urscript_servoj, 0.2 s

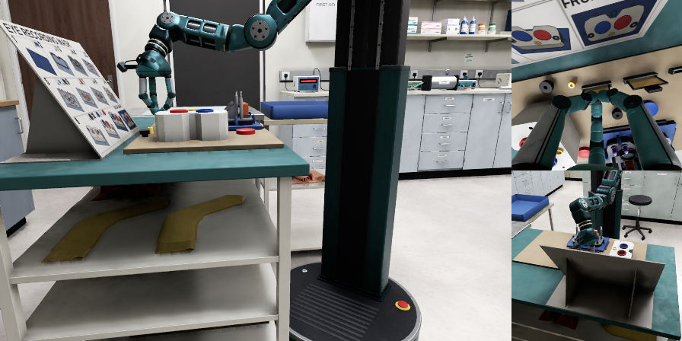R joints 58 38 64 34 -81 121, 416 -425 934, 0 0 -100, -100 -4 0, 4, tips 0 -7 152, 9 5 152, -11 7 152. Torso joints 755. Base. Camera 1046 402 1014, -77 -58 -26, -60 80 -1
servoj([1.0140, 0.6706, 1.1142, 0.5996, -1.4222, 2.1031])
rq_move(248)
set_thumb([0.000, -0.007, 0.152])
set_index([0.009, 0.005, 0.152])
set_middle([-0.011, 0.007, 0.152])
set_torso([0.755])
set_base([0.000, 0.000, 0.0000])

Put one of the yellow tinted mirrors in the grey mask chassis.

servoj([1.0144, 0.6748, 1.1474, 0.5973, -1.4530, 2.1241])
rq_move(255)
set_thumb([0.000, -0.001, 0.148])
set_index([-0.001, 0.001, 0.146])
set_middle([0.002, -0.001, 0.145])
set_base([0.000, 0.000, -0.0001])
